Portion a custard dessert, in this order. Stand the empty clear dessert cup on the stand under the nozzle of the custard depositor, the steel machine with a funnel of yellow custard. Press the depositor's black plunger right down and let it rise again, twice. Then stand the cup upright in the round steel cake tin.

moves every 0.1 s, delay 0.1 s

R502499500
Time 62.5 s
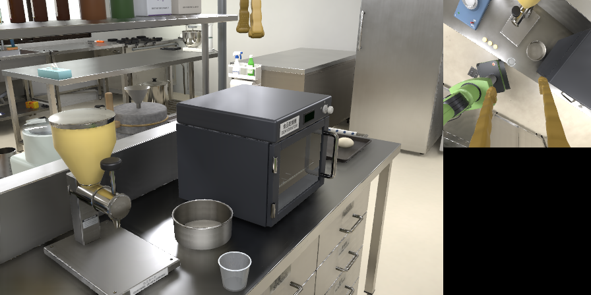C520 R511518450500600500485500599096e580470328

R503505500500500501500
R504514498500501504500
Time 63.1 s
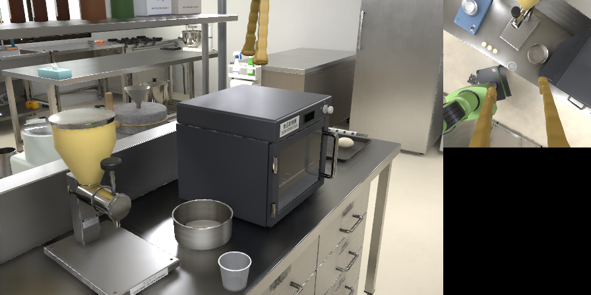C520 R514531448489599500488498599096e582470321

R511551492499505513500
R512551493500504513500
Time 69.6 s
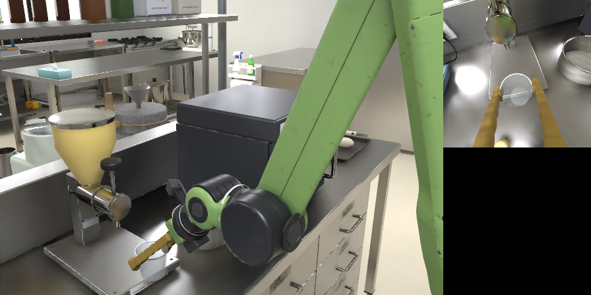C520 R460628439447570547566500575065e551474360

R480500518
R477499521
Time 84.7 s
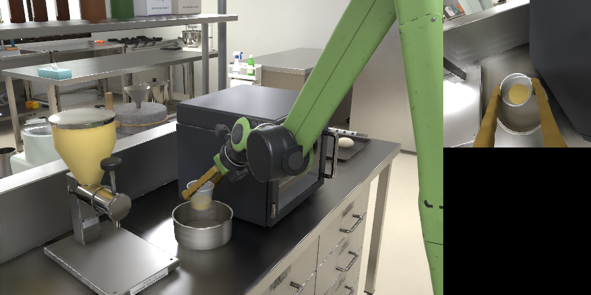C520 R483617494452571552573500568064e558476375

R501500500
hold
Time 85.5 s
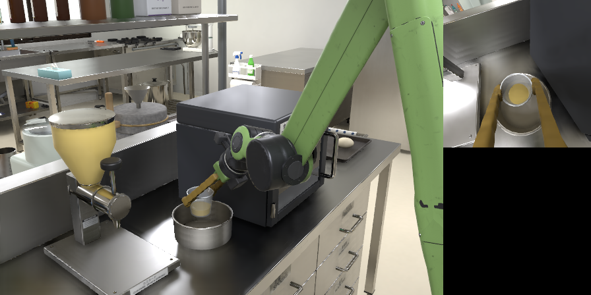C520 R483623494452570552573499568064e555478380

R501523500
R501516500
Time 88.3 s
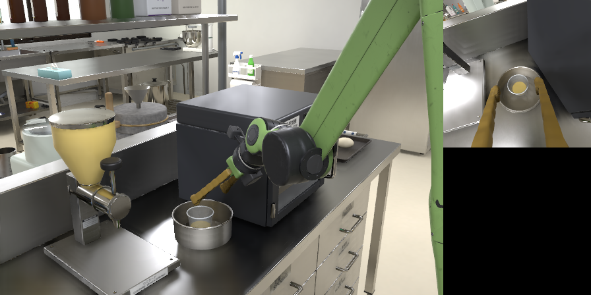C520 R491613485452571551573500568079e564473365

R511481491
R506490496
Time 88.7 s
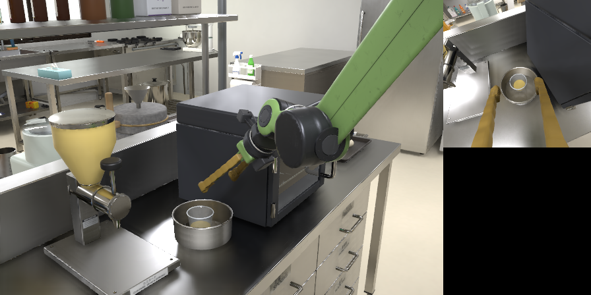C520 R495604480452571552573500568079e569470352

hold
hold
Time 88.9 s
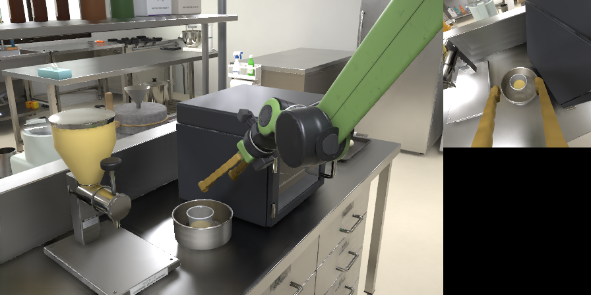C520 R495604480452571552573500568079e569470352

hold
hold
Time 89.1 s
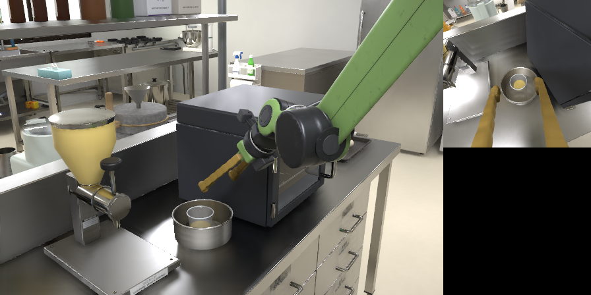C520 R495604480452571552573500568079e569470352

hold
hold
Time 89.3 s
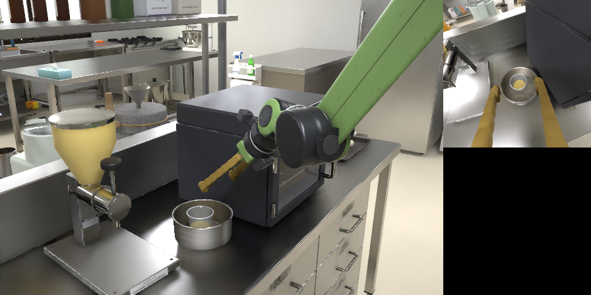C520 R495604480452571552573500568079e569470352

hold
hold
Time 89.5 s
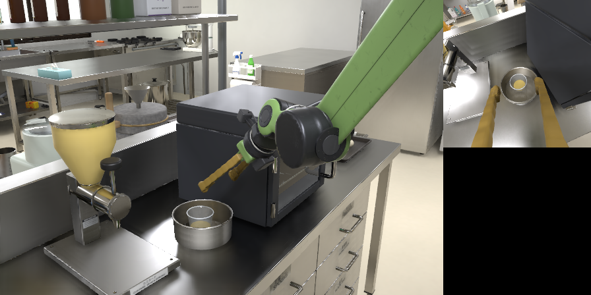C520 R495604480452571552573500568079e569470352

hold
hold
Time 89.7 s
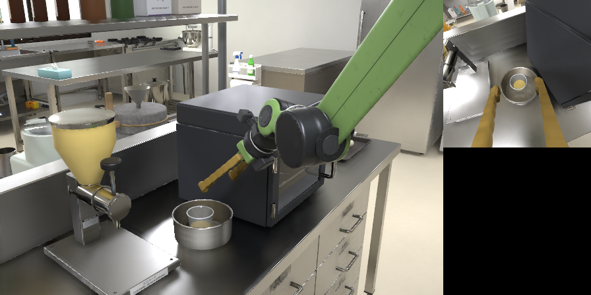C520 R495604480452571552573500568079e569470352

hold
hold
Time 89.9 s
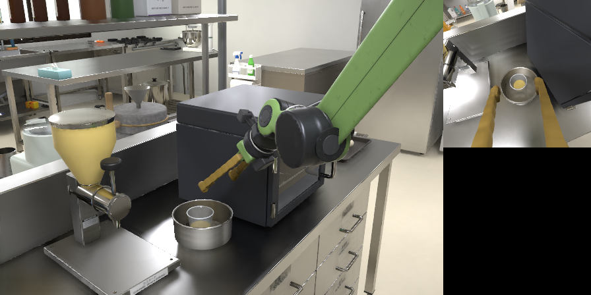C520 R495604480452571552573500568079e569470352

hold
hold
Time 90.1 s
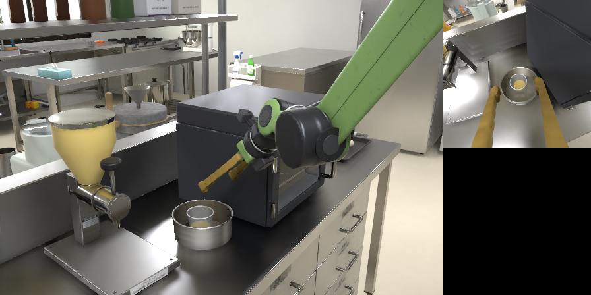C520 R495604480452571552573500568079e569470352

done
